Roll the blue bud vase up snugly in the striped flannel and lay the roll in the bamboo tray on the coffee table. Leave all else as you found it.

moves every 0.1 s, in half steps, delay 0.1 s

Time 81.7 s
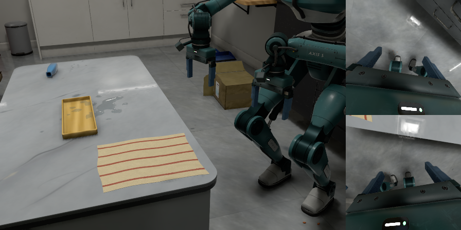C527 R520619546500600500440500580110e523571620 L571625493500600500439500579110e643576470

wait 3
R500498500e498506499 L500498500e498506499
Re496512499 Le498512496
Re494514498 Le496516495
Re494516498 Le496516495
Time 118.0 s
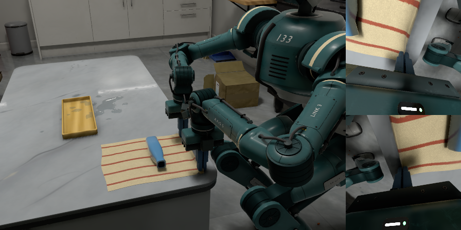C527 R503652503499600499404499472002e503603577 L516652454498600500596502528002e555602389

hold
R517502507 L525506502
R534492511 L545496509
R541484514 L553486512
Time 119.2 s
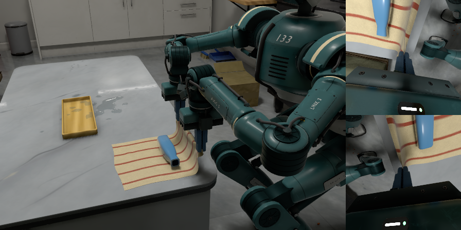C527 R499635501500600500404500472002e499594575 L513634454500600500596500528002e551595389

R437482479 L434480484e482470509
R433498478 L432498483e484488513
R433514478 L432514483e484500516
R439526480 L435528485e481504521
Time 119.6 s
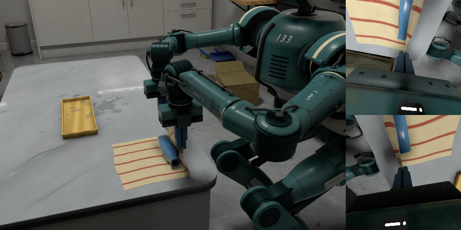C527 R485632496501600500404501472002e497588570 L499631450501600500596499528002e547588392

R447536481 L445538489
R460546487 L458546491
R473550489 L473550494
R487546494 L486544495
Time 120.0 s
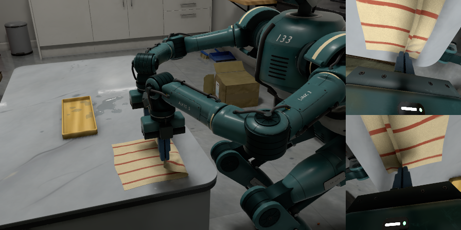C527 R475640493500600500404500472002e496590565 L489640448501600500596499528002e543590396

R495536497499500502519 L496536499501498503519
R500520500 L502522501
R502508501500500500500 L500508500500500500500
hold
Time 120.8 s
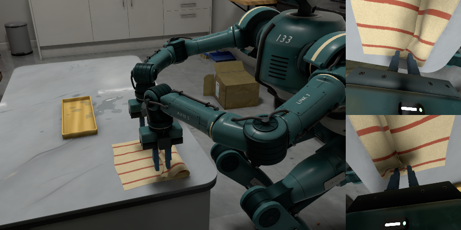C527 R474646492500600500404500472021e497594564 L488646447500600500596500528021e544594397

R481480499500500500507 L484478492500500500507
R459464496 L464462483
R431478487 L435476475
R413506479 L414506470
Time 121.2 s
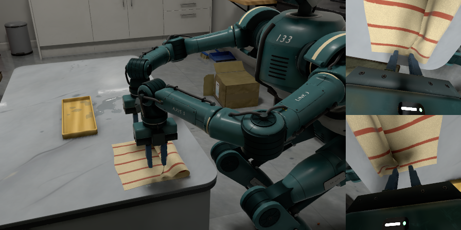C527 R468642492500600500404500472028e496592562 L482641445500600500596500528028e542591398

R405520476 L405520469
R408520476 L406520470
R429516483 L428516478
R465508491 L465508488499500504500
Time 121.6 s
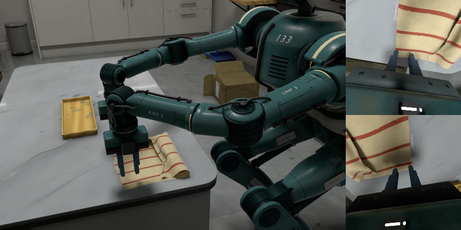C527 R449645487501600500404501472028e497590547 L464645439502600500596498528028e534590409

R489502498
L498500499499500502500
hold
R500502500
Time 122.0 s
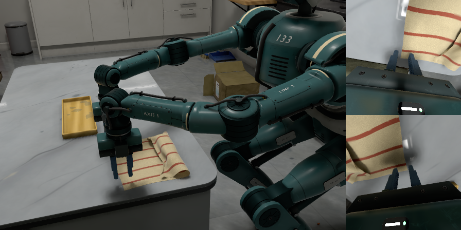C527 R447646486500600500404500472028e497589542 L461645438500600500596500528028e532590413

hold
hold
R501502498 L503502499
R504514498 L510514500
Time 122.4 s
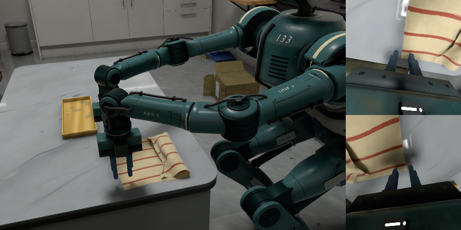C527 R447646486500600500404500472028e497589542 L461645438500600500596500528028e532589413

R507526497 L514526500
R505530496 L510532500
R501526498 L504528498
R500522500 L501522498
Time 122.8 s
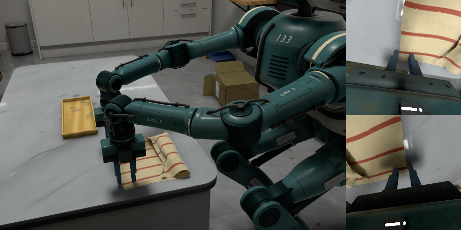C527 R448651486500600500404500472028e498591542 L463650438500600500596500528028e534592411

R500516500 L500516500
R500510500
L500510500
hold
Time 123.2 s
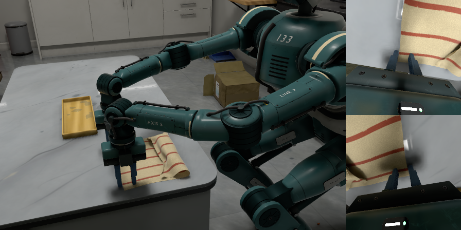C527 R448653486500600500404500472028e498592541 L463652438500600500596500528028e534593411

hold
R500510500500500500493 L500510500500500500493
hold
L500510500500500500493
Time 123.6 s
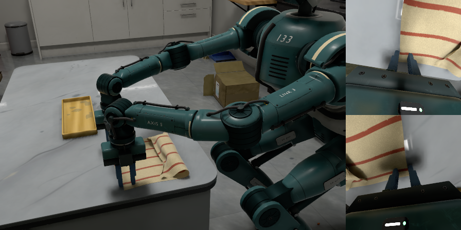C527 R448653486500600500404500472022e498592541 L463652438500600500596500528021e534593412

R499510502500500500493
L500510500500500500493
R499510502500500500494
L500510500500500500497
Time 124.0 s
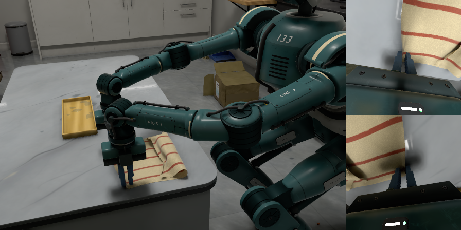C527 R448653486500600500404500472011e498592541 L463652438500600500596500528009e534593412

R499510502500500500497
L501510498500500500497
R499510502500500500497
hold
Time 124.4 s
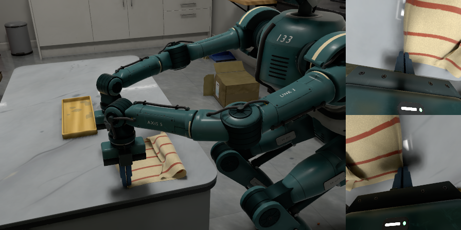C527 R448653486500600500404500472002e498592541 L463652438500600500596500528002e534593412

hold
R501510503500500500504
L501510498500500500504
hold
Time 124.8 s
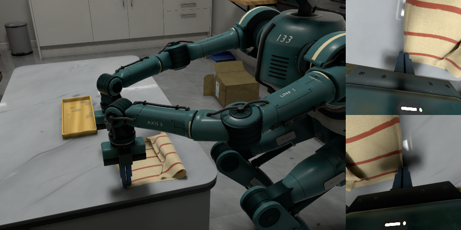C527 R448653486499600499404499471002e498592541 L463652438500600500596500528002e534593411

hold
hold
hold
R517478507 L517478504
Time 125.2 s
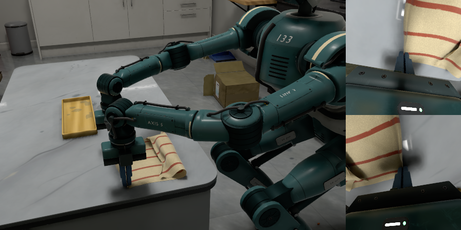C527 R448653486499600499404499471002e498592541 L463652438499600500596501528002e534593411

R537448513 L530448509
R548426515 L541426514
R555430515 L549430514
R561434517 L556436517
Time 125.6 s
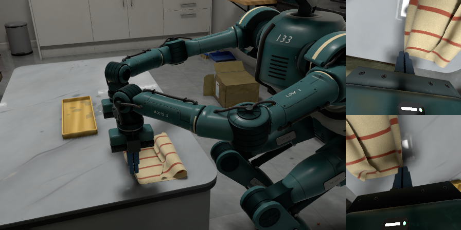C527 R455642488499600499404499472002e496591550 L470641440499600500596501528002e536591406

R567438519e496478548 L566440521e519478465
R573450521 L574452523499500497500
R577464521 L578464524
R584480523 L582482525
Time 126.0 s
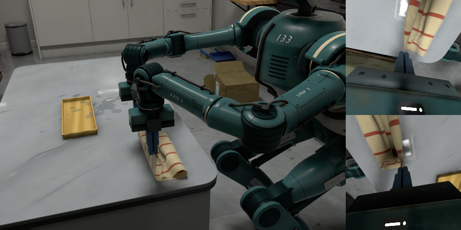C527 R470631492499600499404499472002e496587560 L484630444499600499596501528002e541587398

R588492523 L589496526
R588508523e506498538 L586510527
R582522522e505492535 L580522525
R570542518e507508529 L569542523
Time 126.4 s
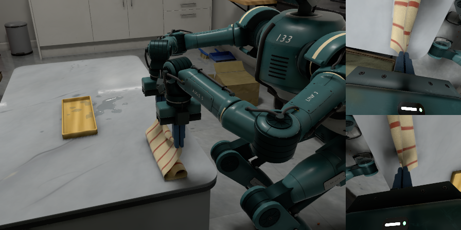C527 R487630497499600500404499472002e497588569 L501629450499600499596501528002e547589392

R556558514 L555560518
R534568506 L533568512
R516566501 L514566507501500498500
R501558498 L501558503
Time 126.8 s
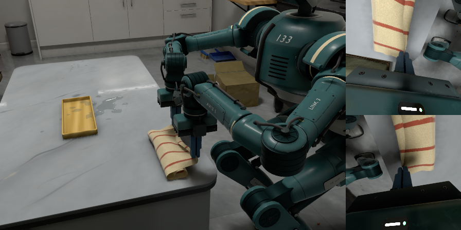C527 R497642499500600500404500472002e498592574 L511641453500600500596501528002e551595390

R494544498500500500519 L494546498500500500519
R496526499 L494526498
hold
L500500500
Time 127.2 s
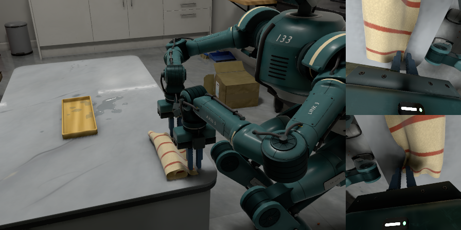C527 R497650499500600500404500472019e500597574 L510649453500600500596500528019e552600390

hold
hold
hold
R507468504 L507474500
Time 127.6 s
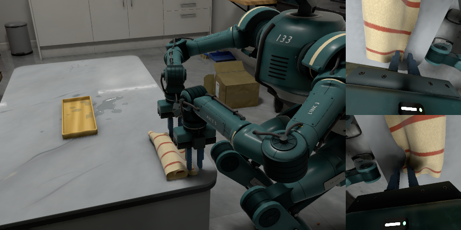C527 R497650499500600500404500472021e500597574 L510649453500600500596500528021e552600390

R510440514500502500540 L517448497e501472488
R501438530500514500540 L522436486
R486456549500526500540 L525442471
R471470565500538500540 L529446450
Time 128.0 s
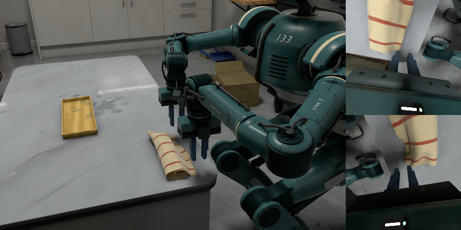C527 R497640503500600500402500478021e499593577 L514639451499600500596501528021e553595388

R459476578501546498540 L533448433
R453480584501550498540 L535450427501500498500
R454484578500548500540 L536450425
R472492549500530500540 L536450425
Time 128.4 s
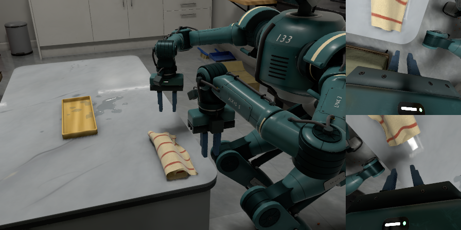C527 R489635520500600500401500511040e504590590 L521628437500600500596500528021e564589379

R490496518500510500533 L533454430
L520470456
hold
R500502500
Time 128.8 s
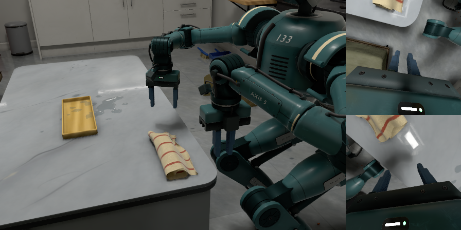C527 R486634524500600500402500520076e506589595 L527620425500600500596500528021e577584372

hold
B500500501
R500500500 B500499508
B500498521
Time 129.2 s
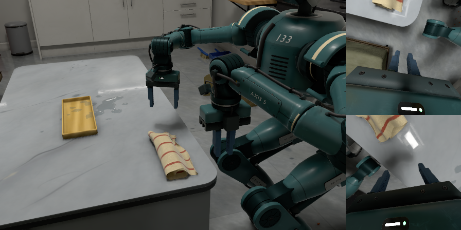C527 R486634524500600500402500520078e506589595 L527620425500600500596500528021e577584372

B499497537
B499497551
B499496562
B499495570
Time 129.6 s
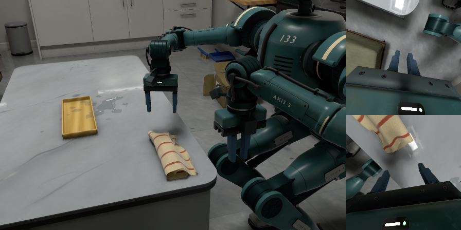C527 R485634511500600500400500508078e498589587 L537620419500600500592500539021e590584372

B499494574
B499495573
B499495569
B499496562
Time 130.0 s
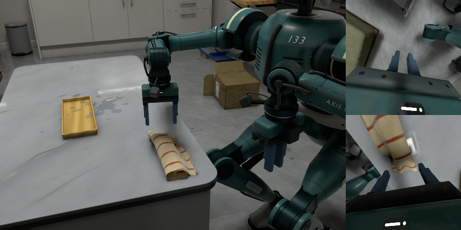C527 R486634489500600500401500486078e482589566 L556620409500600500581500558021e618584375

B500496552
B500497539
B500498523
hold
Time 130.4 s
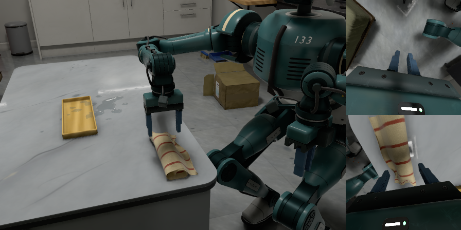C527 R489634475500600500404500473078e474589548 L569620406500600500572500569021e638584382

hold
hold
hold
R498522503
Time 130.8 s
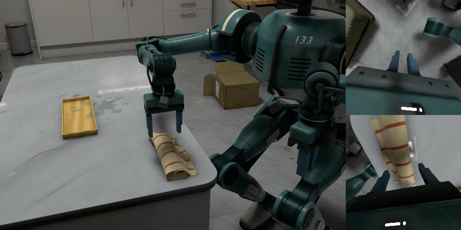C527 R489634474500600500404500472078e473589547 L570620406500600500572500569021e639584382

R497544508
R496554509500498500500
R497552508
R497552508
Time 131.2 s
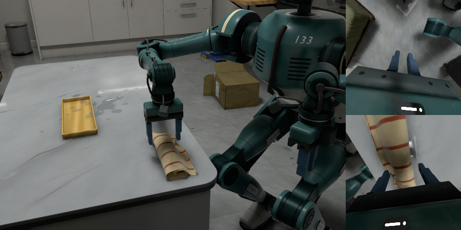C527 R488642476500600500404500471078e474592549 L570620406500600500572500569021e639584382

R497550508
R498530506
R501510503500498500500
R500500500
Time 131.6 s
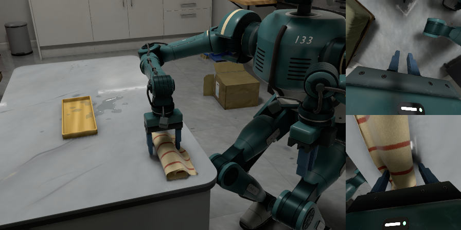C527 R488651477500600500404500471078e475595551 L570620406500600500572500569021e639584382

R500500500500500500460
R500500500500500500460
R500500500500500500460
R500500500500500500466
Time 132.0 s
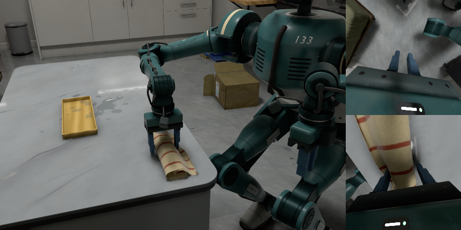C527 R488651477500600500405500470065e475595551 L570620406500600500572500569021e639584382

hold
hold
hold
hold
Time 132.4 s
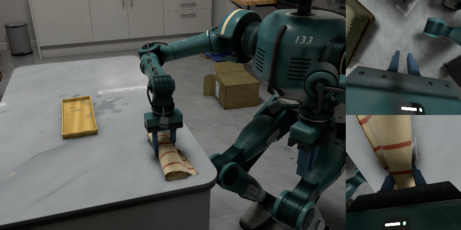C527 R488651477500600500405500470043e475595551 L570620406500600500572500569021e639584382

hold
R500500500500500500490
hold
hold
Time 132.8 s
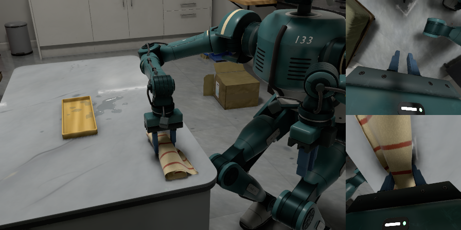C527 R488651477500600500405500470043e475595551 L570620406500600500572500569021e639584382

hold
hold
R498462499
R497426501
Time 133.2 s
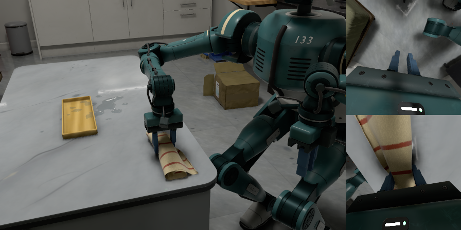C527 R488650477500600500405500470043e475595551 L570620406500600500572500569021e639584382

R493410503
R486420510500500500500
R465440520499500504500
R442462528499500509500
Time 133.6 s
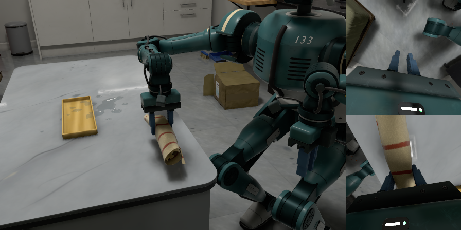C527 R485633478500600499405499470043e474589551 L570620406500600500572500569021e639584382

R423482539498500511500e506480552
R409494545497500512500e509478562
R404500549495500514500e513486559
R404500549495500514500
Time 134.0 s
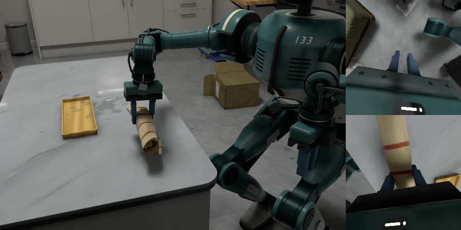C527 R468630487492600498405491470043e475584561 L570620406500600500572500569021e639584382

R403500550495500514500
R403502550497500512500
R404500549497500512500
R403498547495500514500
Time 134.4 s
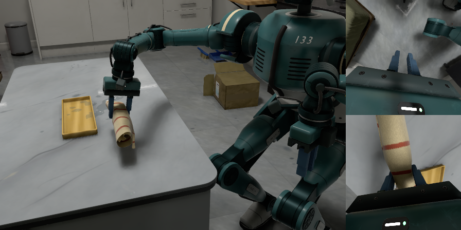C527 R448630497483598494406482471043e477583571 L570620406500600500572500569021e639584382

R404498549495500514500
R403500550495500514500
R403500550495500514500
R404498549495500514500
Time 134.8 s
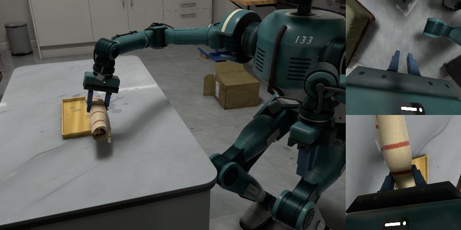C527 R427630507473596491408472471043e480583576 L570620406500600500572500569021e639584382

R404498549495500514500
R404500549497500512500e498492496
R404500549497500512500e495494489
R404496546495500514500
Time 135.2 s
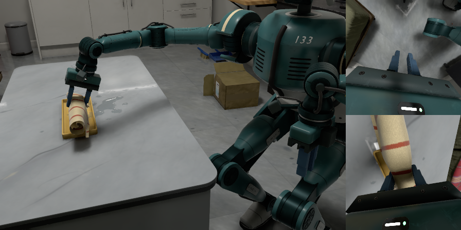C527 R406630518465593489411463472043e480582576 L570620406500600500572500569021e639584382

R404498546495500514500
R404498546495500514500
R405498544495500514500
R411496541495500514500
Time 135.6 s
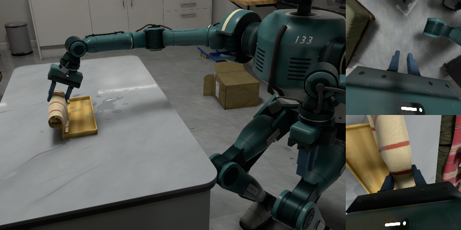C527 R386630528457589486415455473043e477583570 L570620406500600500572500569021e639584382

R443498527
R478498507499500504500
hold
hold
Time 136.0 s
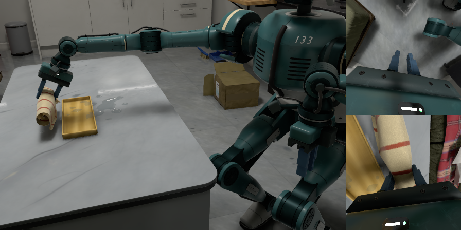C527 R376630533452586484418450473043e475583561 L570620406500600500572500569021e639584382

hold
hold
hold
hold
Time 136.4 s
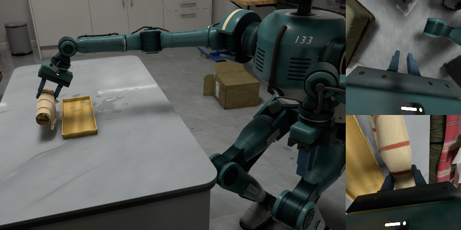C527 R376630533452586484418450473043e475583561 L570620406500600500572500569021e639584382

hold
hold
hold
R503524502
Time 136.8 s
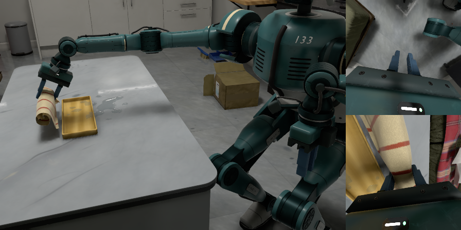C527 R376630533452586484418450473043e475583561 L570620406500600500572500569021e639584382

R509548504501500498500
R522554507502500489500
R537542510504498483500
R547530513507498478500
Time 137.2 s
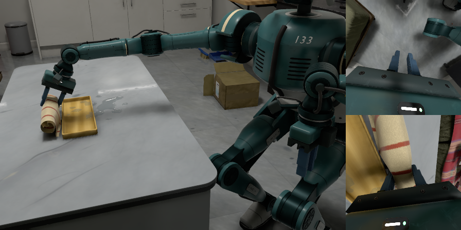C527 R379638534456589485416454473043e475586562 L570620406500600500572500569021e639584382

R552522516509500472500
R554514517510500468500
R554510517510500468500
R554510517510500468500
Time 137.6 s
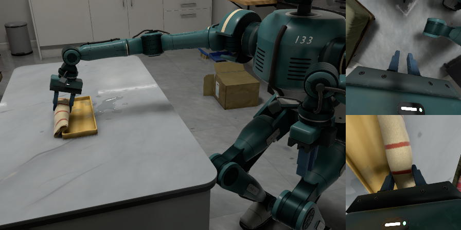C527 R390643537475596491408473470043e476587564 L570620406500600500572500569021e639584382

R552512516510500468500
R546516514509500472500
R538520511507500478500
R527522511505500486500
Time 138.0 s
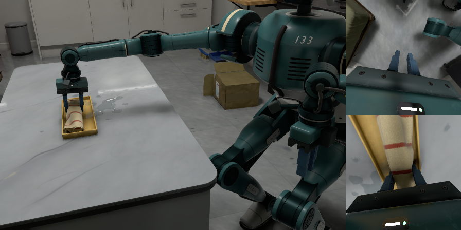C527 R400646541496600498405495469043e475586561 L570620406500600500572500569021e639584382

R515518506502500494515
R508512503
hold
R500500500
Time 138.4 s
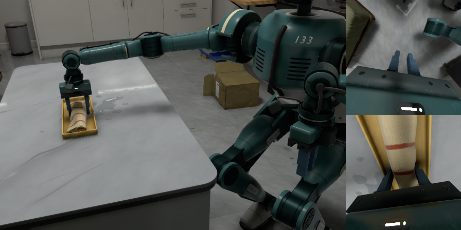C527 R403650542500600500405500469058e475588562 L570620406500600500572500569021e639584382

hold
hold
R500468500
R502438501e497470512
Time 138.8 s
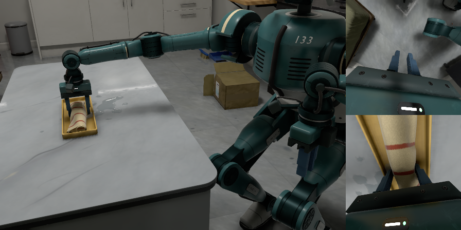C527 R403649542500600500405500469058e475588562 L570620406500600500572500569021e639584382

R505420503e499464519
R512424503500500500522e502468526
R528430509
R548438515
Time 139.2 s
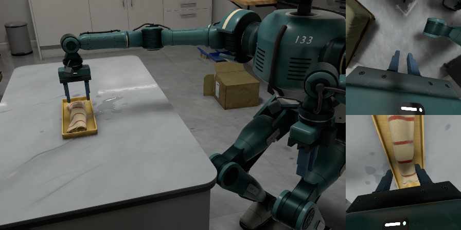C527 R405633542500600500405500469065e476581566 L570621406500600500572500569021e639584382

R563442521
R575442522
R581442523
R576448523
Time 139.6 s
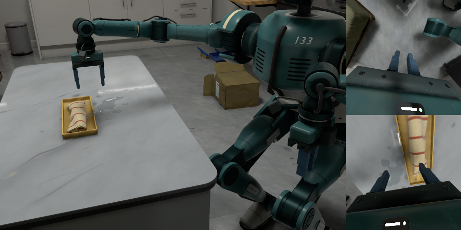C527 R419620547499600500405499469080e482578581 L570620406500600500572500569021e639584382

R548468515
R518488505
hold
hold
